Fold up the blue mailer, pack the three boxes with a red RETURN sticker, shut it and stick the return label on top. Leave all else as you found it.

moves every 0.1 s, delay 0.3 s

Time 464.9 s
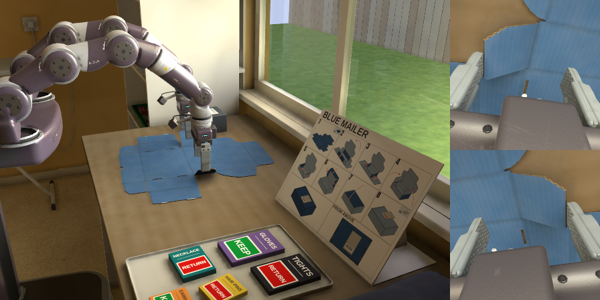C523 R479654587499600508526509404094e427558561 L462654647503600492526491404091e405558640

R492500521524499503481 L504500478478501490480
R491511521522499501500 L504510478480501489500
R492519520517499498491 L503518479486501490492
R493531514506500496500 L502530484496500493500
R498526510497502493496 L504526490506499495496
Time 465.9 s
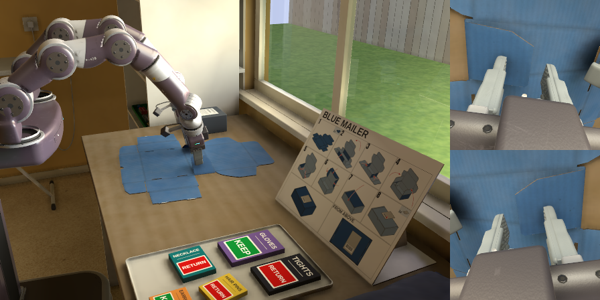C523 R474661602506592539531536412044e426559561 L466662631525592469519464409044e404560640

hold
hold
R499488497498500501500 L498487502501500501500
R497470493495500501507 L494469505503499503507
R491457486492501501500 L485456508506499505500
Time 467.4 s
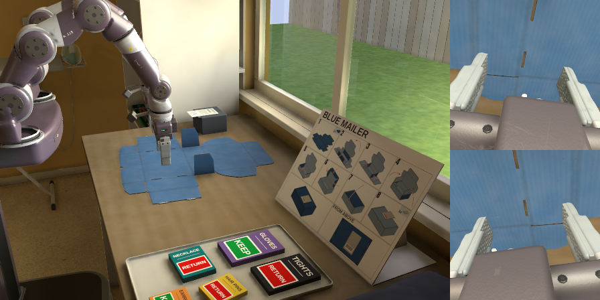C523 R448649577498599510526510404092e412536556 L430649640504599491526490404092e389536637

R478529488 L475530500
R489520495 L487520500
R496507498499500500500 L495507500
hold
hold
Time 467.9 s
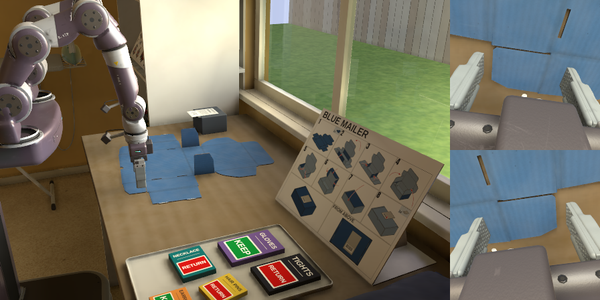C523 R432663566498600506526506404093e412539554 L411663641502600493526493404093e387541639

hold
hold
L500499499
hold
L499499499
hold
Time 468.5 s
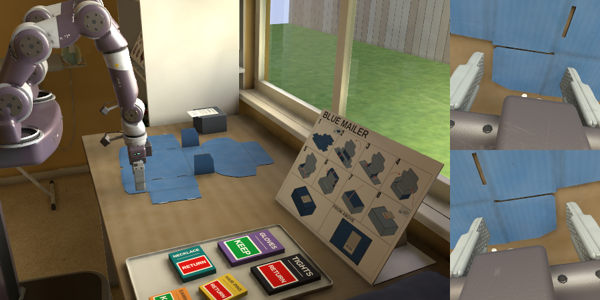C523 R432663566499600505526506404093e412540555 L411663641502600494526493404093e387541639

hold
R499504502500499500500 L498504498
R498508503 L497508497
R498508503 L498509498
R499507501 L499507500
R499506500 L500506500
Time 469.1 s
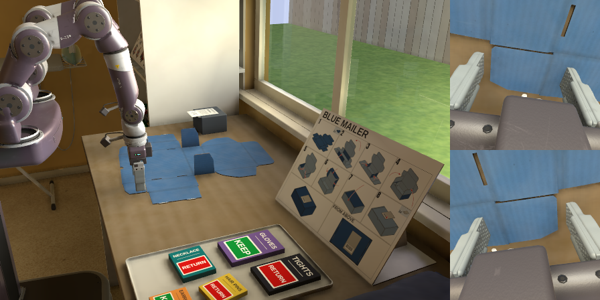C523 R431665567498600505527506404093e413541556 L410665640502600494526493404093e388542639

R499505499 L499506500
R499503499
L499503499500500500500
hold
hold
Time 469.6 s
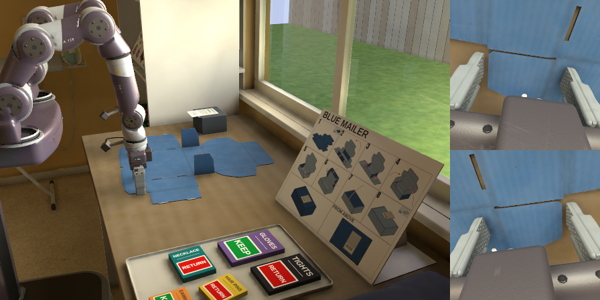C523 R431668567499600505527506404092e414544557 L410668640502600494526494404092e390544639

R499501502 L499502497
R498502505 L500502494
R498502507 L501502492
R498501509 L502501490
R499501507 L502501492
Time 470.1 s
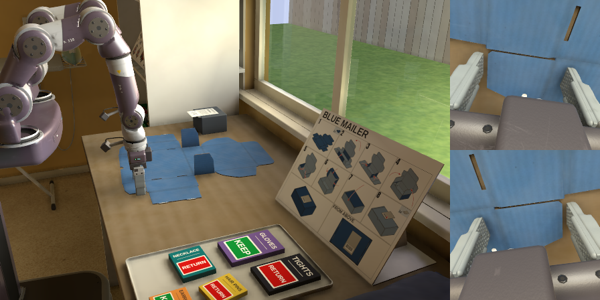C523 R431668567499600504527504404094e414544558 L410668640502600496526496404094e391544638

R499501507
hold
hold
R499498507 L502499493
R499495507 L502497493
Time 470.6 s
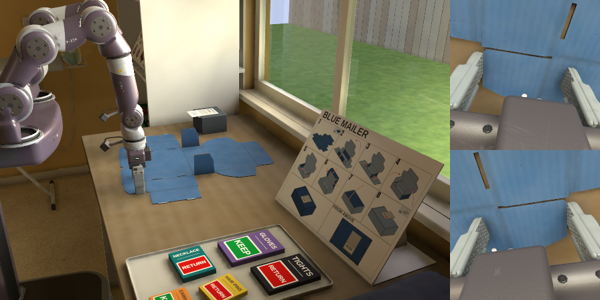C523 R431668568500600503526503404094e414544559 L410668639501600497526497404094e392544637

R499492507 L502493493
R499488508503499501500 L503489492
R499484509 L504485491
R499483511 L504483490
R498482513504499501500 L505482487496500499500
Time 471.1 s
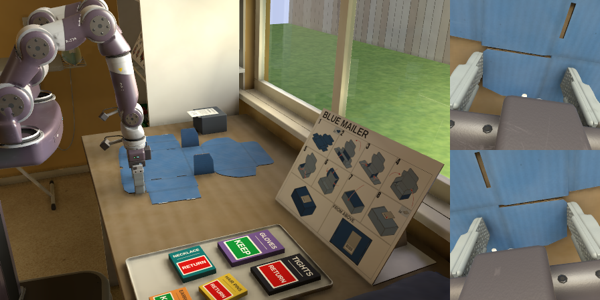C523 R430666568499600503526503404094e413542559 L410666639501600497526497404094e390542637

R498481516506499502500 L505481485494500499500
R497481519508499502500 L506480481492500498500
R496481521510499503494 L507481479490500498494
R495482523513499506500 L507482477485499499500
R495484524517500509484 L508484477480499499485
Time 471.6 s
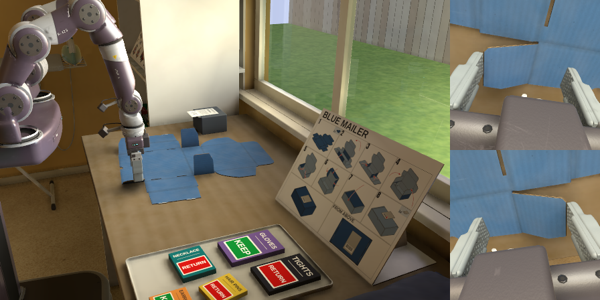C523 R429656572499600506526506404094e407534558 L411656635502600494526494404094e385534634

R495488523521500511500e504503485 L507488478476499498500
R495494522522501512480 L507495479475499499481
R496504522520501513500 L508504479477499501500
R496513521515501512491 L508513480482499502491
R496525515503500508500 L505525484493500505500
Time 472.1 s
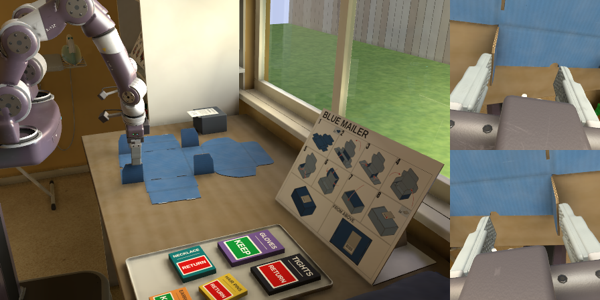C523 R427647582488595529524531408062e404531553 L414647626504595469528469409062e379532635

R498527510494499504496 L503527490503501506496
R497525504490499501500 L500526495508502506500
R497522501490499499500 L498523498509501504500
R498518500494499499500 L498518499506501502500
R499514499 L499514498
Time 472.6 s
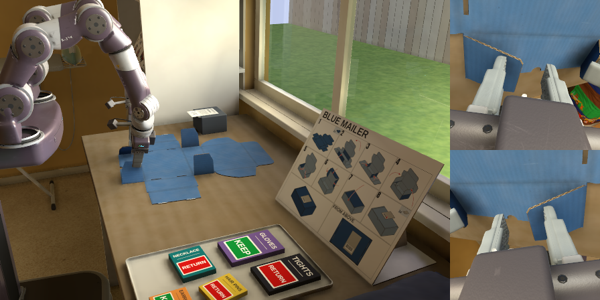C523 R426658590475591534518539410044e413543558 L417658618496591458531461413044e389544636

R501508494 L501508494
R502503489 L502503489
R503502485 L503502486
R503503484 L503502485
R503502485 L503502486
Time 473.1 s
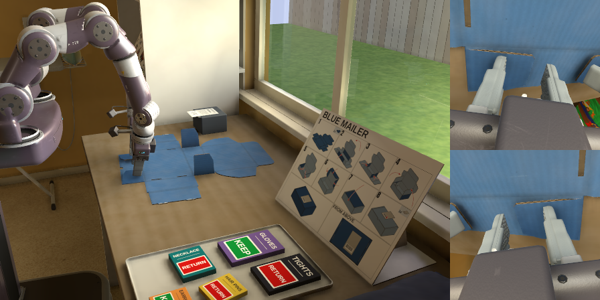C523 R426664589475593529520534408043e415547561 L417664617494593463531467411044e393547634

R502502486 L502501487
R501502490 L501501492
L500501496
hold
hold
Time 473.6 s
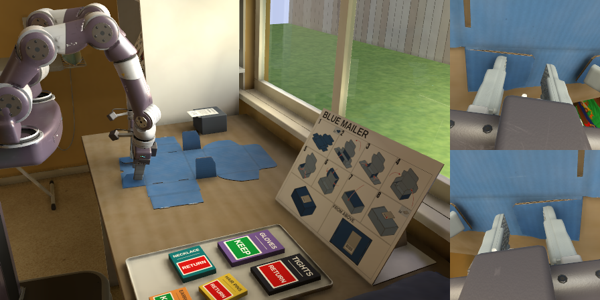C523 R428664582475592529520534408042e417547555 L419664610494593463531467411044e394548629

R501485495498500499500 L500485502501500500500
R505469492495499498506 L501468506504501500505
R512460490494499495500 L506459513508501499500
R520462488493499493513 L511461521510501497512
R531472483492499491500 L517471531511501495500
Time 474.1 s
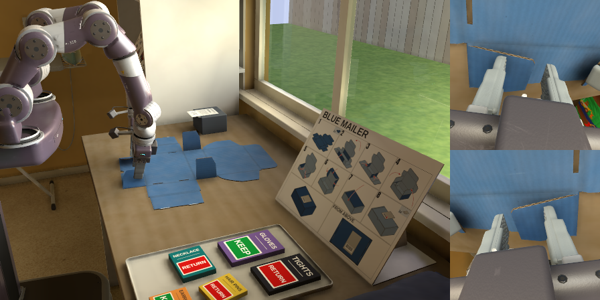C523 R429658580476594526521531407048e414541554 L419658611493594466530469410049e391543629

R538482477493499489512 L521482540511501495512
R539492472494499490500 L521492544510501495500
R537499469495499492510 L517500546509500495510
R532508465495500494500 L511507547507500497500
R528513463495500496509 L505513547505500499509
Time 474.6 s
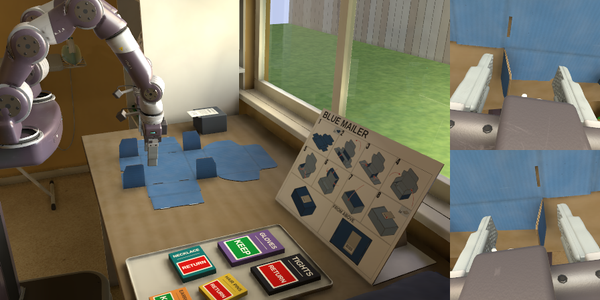C523 R445645570492599514526516405073e410533549 L428645628500599484527484405073e386534632

R525517462496500498500 L503518547505500500500
R523520463497500499500 L502521544504500500500
R516525471497500499500 L500525533503500500500
R508527481 L498527521
R503518491 L497518511
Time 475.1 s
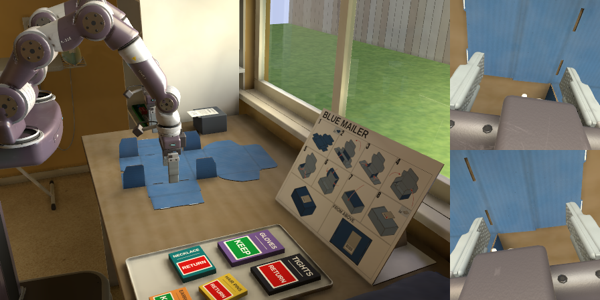C523 R461653551497600508527508404092e420541541 L432653652502600492527492404092e390541644

R500506497 L498506504501500500500
hold
hold
hold
hold
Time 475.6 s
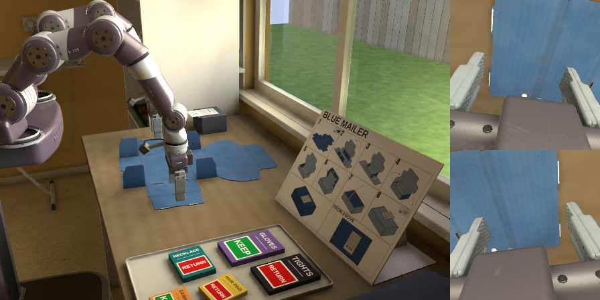C523 R463661546498600506527506404092e424547539 L431661658502600494527494404092e393547647

R499508499 L498508499
R498515499500500499500 L497516499
R499514500 L498515500
R499509500 L499510500
R499507500 L499507500
R499506500 L499506500
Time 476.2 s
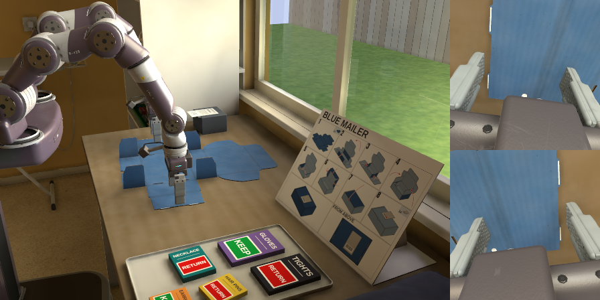C523 R463665546499600506527506404092e425550539 L431665658502600494527494404092e395550648

R499504500 L499504500
L499503499500499500503
hold
L499502499499500500500
hold
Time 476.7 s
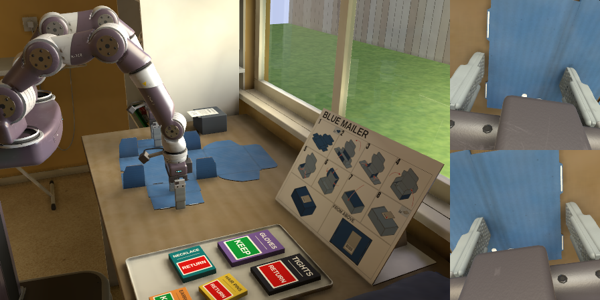C523 R463668546499600505527505404092e426552540 L431668658502600495527494404091e396552648

hold
hold
hold
hold
R498502502 L499502498
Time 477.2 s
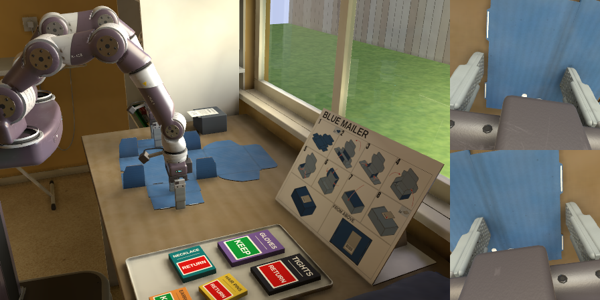C523 R463668546499600505527505404092e426552540 L431668658502600495527495404093e396552648

R497502505 L500502495
R497502507 L500502492
R496502509 L501502491
L501502493
hold
R497501505
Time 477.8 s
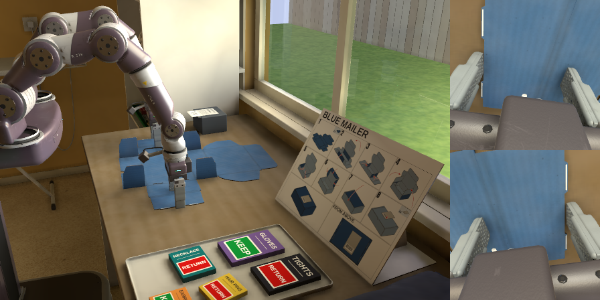C523 R463668547500600504527504404094e426552541 L431668656501600496527496404094e396552647

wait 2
R497499505 L501499495
R497497505 L501497495
R497493505 L501493494
R496489506 L500489493
R496485507 L500485491
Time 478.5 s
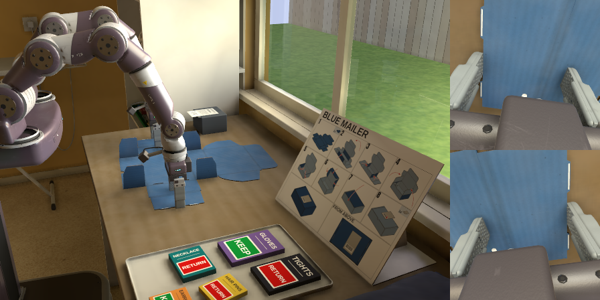C523 R463668547500600504527504404094e426551541 L431668656501600496527496404094e396551647

R495484510 L501483489497500499500
R495482513503499501500 L503482487
R494482515504499502500 L504482484
R493483520505499502500 L505482479495500499500
R492484524505500502500 L506483475494500498500
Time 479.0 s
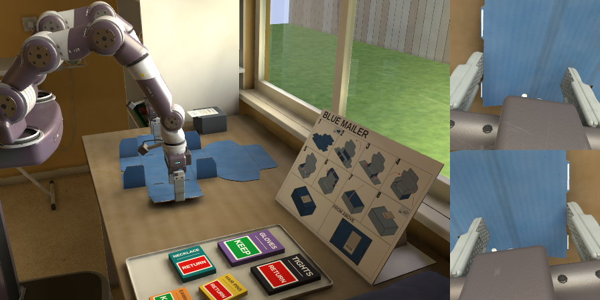C523 R463661548500600504526503404094e423547542 L431662655501600496527496404094e394547645

R490487528506500502500 L507486471494500498500
R490490531506500502500 L508489469493500499500
R489489532505499502500 L508488466
R489486532504498502500 L507485467496502498500
R490487529503491500500 L500484475499509498500
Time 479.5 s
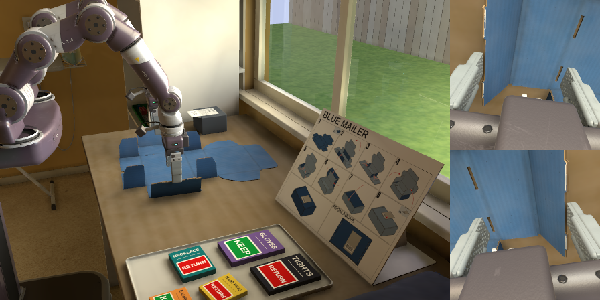C523 R460650559499600508527507404093e417539547 L434651645502600493527493404094e391539638

R491491525501483498500 L491486483501516499500
R492497523500477497500 L485490489502521500500
R494501522500473496500 L483493492503524500500
R494502521500472496500 L482494494504525499500
R494502521499472496500 L481494494504525499500
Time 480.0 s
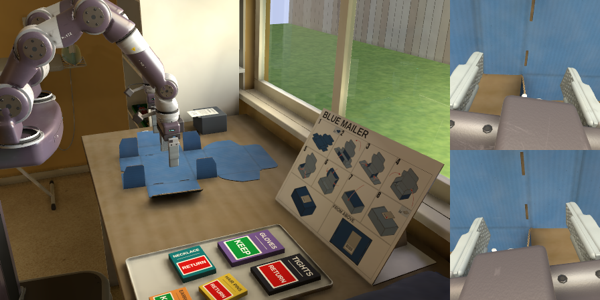C523 R455645574498599510543510410092e412536554 L434644632502600491511491401094e387534631

R493504521499473496500 L482494494504525500500
R493506521500473497500 L482495494504525500500
R493510522501473498500 L483498494503526500500
R493514523502474498500 L485501494502527500500
R493517524502475498500 L486503495501528500500
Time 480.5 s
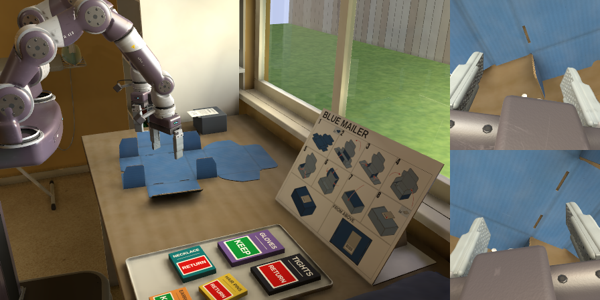C523 R452647586500600508583504444092e411538561 L425641628500600498465498406094e381529627

R493518524503475498500 L485504495500528500500
R491519523503475499500 L485504494500528501500
R491519523503475499500 L486503494500527500500
R493519523503476498500 L486503495500526500500
R493518521502478498500 L487504495500524500500
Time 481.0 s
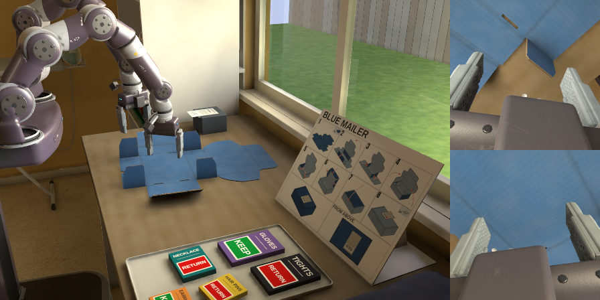C523 R448656599499599511599502490092e412546570 L417642626501600500423501436094e378528625

R494515515502485499500 L491505496500517500500
R496512508501493500500 L495505498500508500500
R498511504501498500500 L496505499
R499509503 L497504499
R499507501 L499503499500500500500
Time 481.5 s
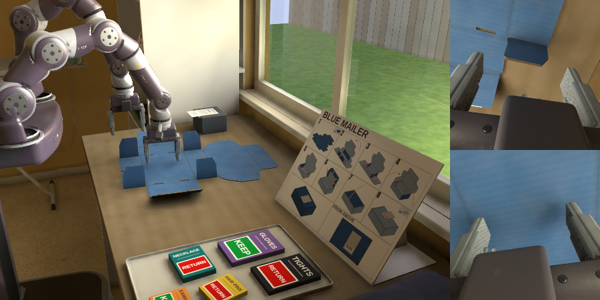C523 R444666609497599513597500526092e413554576 L412645623501600500404501472094e377528624

hold
hold
L500499501
hold
hold
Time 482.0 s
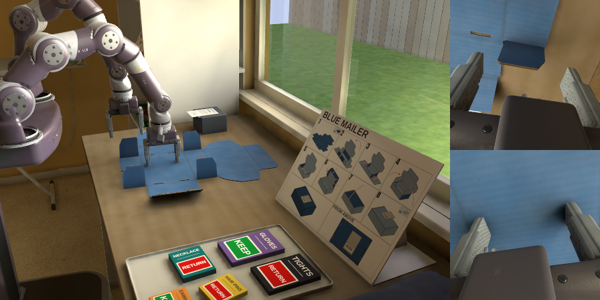C523 R444667610497599513596500527092e413555577 L411647623500600500404500473094e378529624

hold
L500499501
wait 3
L501513501
R499508501 L501527503
L501531503
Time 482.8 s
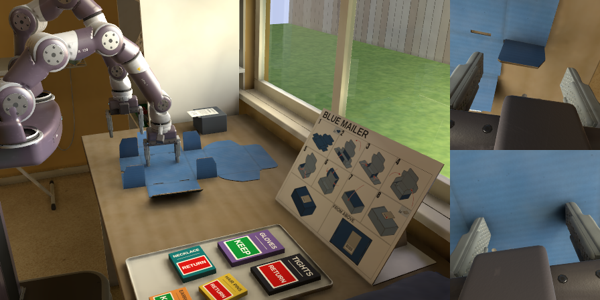C523 R444667610497599513596500527092e413555577 L411646623500600500404500473094e377528624

R499509501 L501527502
L503520502
L504513502
L507506502
L509500503
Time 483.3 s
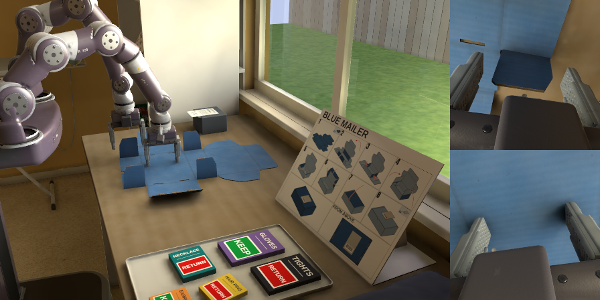C523 R444667610497599513596500527092e413555577 L411659624500600500404500473094e385537625

L509493503
L508487503
L510484503
L514482504
L520482505
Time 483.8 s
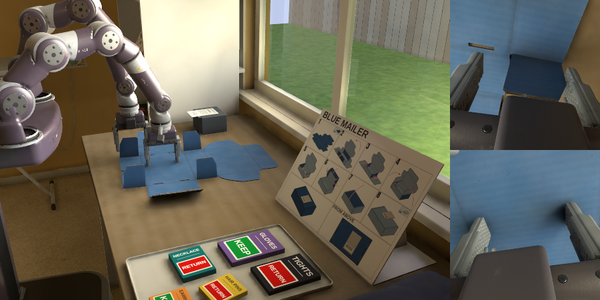C523 R444667610497599513596500527092e413555577 L415659625500600500404500473094e388538625

R498510501 L524483506500500499488
L528487507
R497510500501500500503 L532491508501500498500
L532498508
L529503508
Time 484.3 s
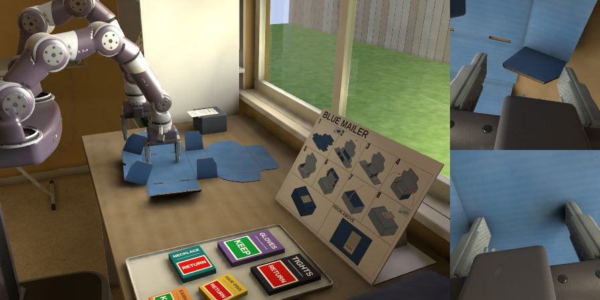C523 R445667610497599513596499527091e413556577 L424650628499600499404498473083e387535627

L524507507
L519510506500500498495
L513512504
L507512502
L501510501501500498500
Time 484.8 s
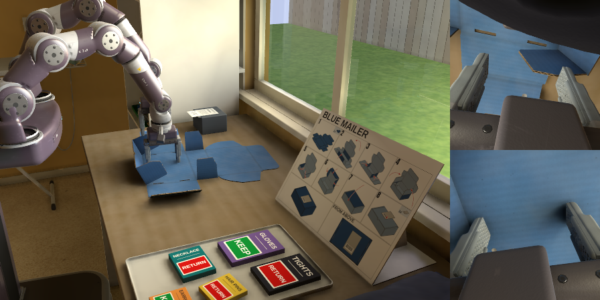C523 R445667610497599513596499528093e413556577 L437649631498600499404498473078e393540629

hold
hold
hold
hold
R498488499501501500500
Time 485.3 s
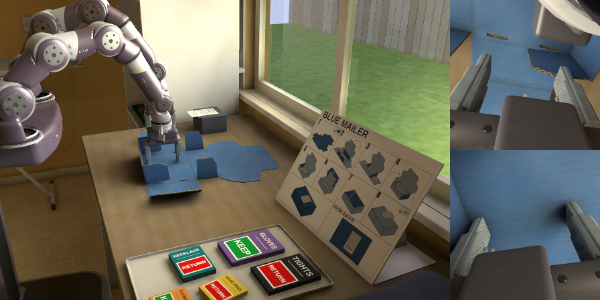C523 R445667610497599513596499528093e413556577 L440650632499600500404499473076e394542629

R500466499501502500500
R502450500501502499500
R498450499500502500500
R487463496
R477479494
R475499494
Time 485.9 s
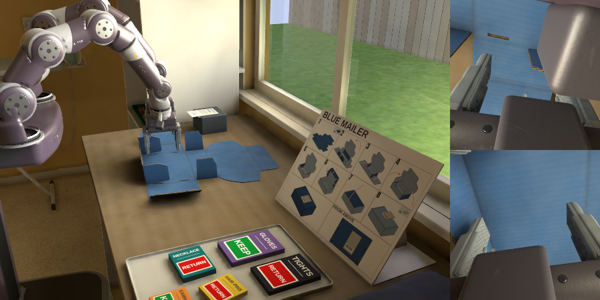C523 R445651610497599514597499525094e408543573 L440650632499600499404499472076e394541629

R480516495
R489528497499500502500
R495535498499500503500
R500533499
R503528500500500502500
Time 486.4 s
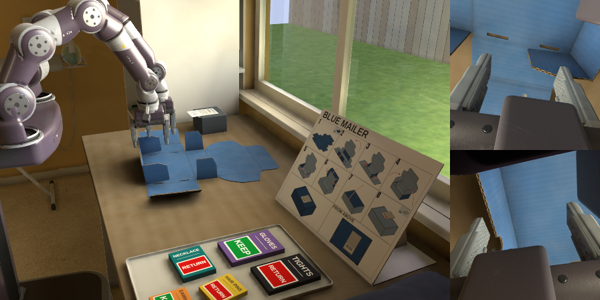C523 R435652607496599513597501525094e404541572 L440650632500600499404499473076e394541629

R505519501
R506513501
R504511501
R502511501 L496506500501501500506
R501509501500501500500 L500497500
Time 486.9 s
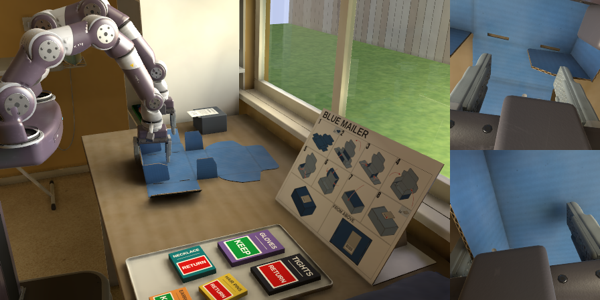C523 R437666607492599512597504525094e410552576 L440650632500600500404500473076e394541629

L507488501500502499512
R500508500 L522484505501502496500
L534488508501501494500
L541495510501500494500
L543501510502500494500
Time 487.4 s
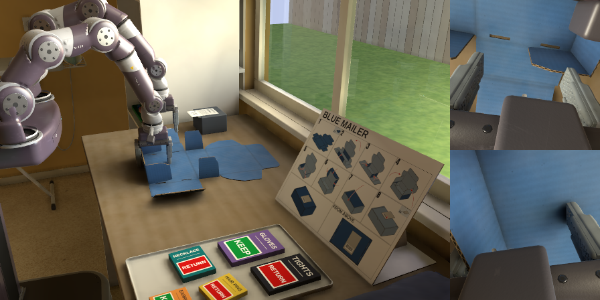C523 R437667608495599513597501524093e410553576 L443647633502600501403502475093e394541629

L545504511502500494500
L542505510501500494500
L526503506501500496500
L510501502
hold
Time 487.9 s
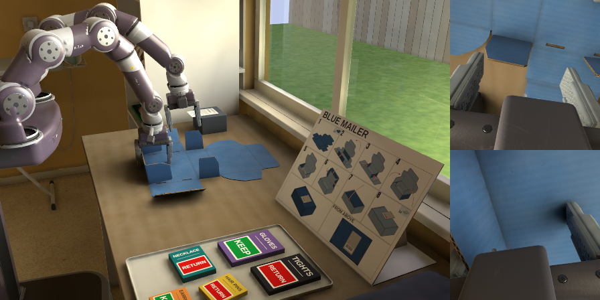C523 R437667608496599513597501524093e410552576 L465646639512599503404512475093e403551632

hold
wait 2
L501501500
hold
L500501500
hold
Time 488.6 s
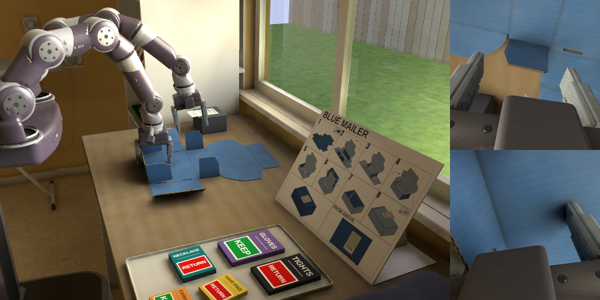C523 R437667608496599513597501524094e410553576 L468647639513599504404514475093e403552632

hold
R498508499 L499514500499500502500
L498527501499499504500
R498509499 L497531502499499505500
L497527501499500504500
L496521500499500504500
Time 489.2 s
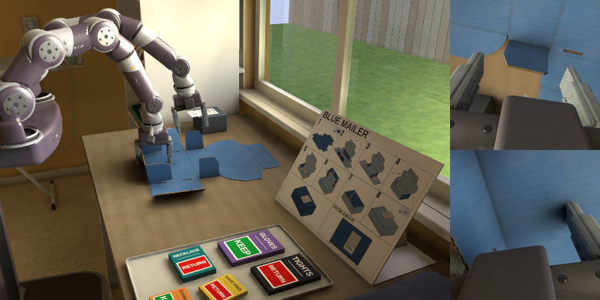C523 R437667608496599513597501524094e410553576 L467651639511599503404512475093e406556632

L496513499499500503500
L494506498499500502500
R498509499 L492500498
L490494498
L489489497
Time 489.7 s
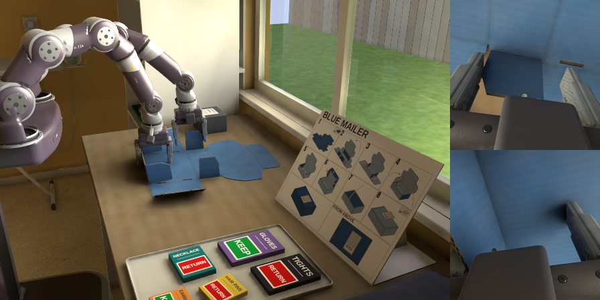C523 R437667608496599513597500524094e410552576 L465662639504600501403504474093e408564633

L486486496
L483485496500500503500
L478485495499500505500
L473486493499500506488
L470488492498500507500
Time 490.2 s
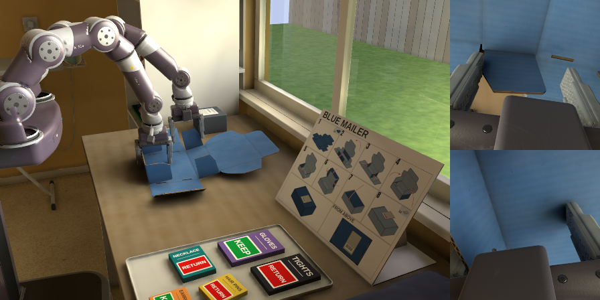C523 R438667608496599513597500524093e410552576 L462656639506600501404506474094e404555632

L468492492498500508500
L469497493498500508500
L472501494499500507500
L476504494
L481506495499500502487
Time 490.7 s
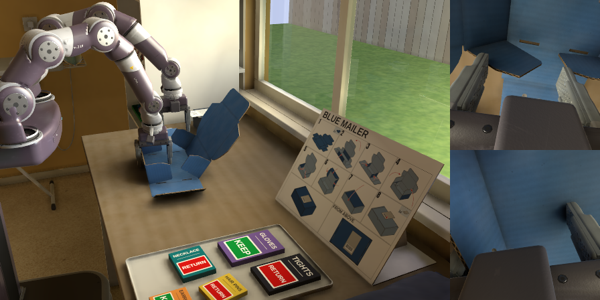C523 R437667608497599513597500524093e410553576 L451649635500600499403500474083e399547631

L488508497500500500500
L494509499501500498485
L498510500501500497500
L499511500500500497500
L498511499500500499500
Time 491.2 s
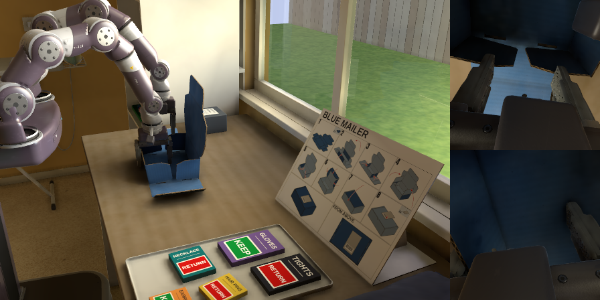C523 R438667608497599513597500524093e410553576 L439651633497600499404497474058e395543630

hold
hold
R496494500500498502500
R495477500500497500500
R498458499
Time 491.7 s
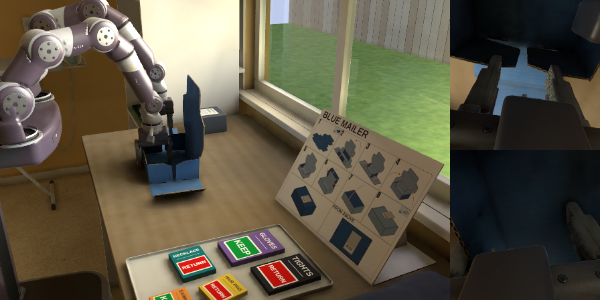C523 R438667608497599513597500524093e410553576 L440651633501600500403501474054e395542630

R500451495500501501500
R505458486500507502500
R509471477500513504491
R513483467500520505500
R516490461500525505486
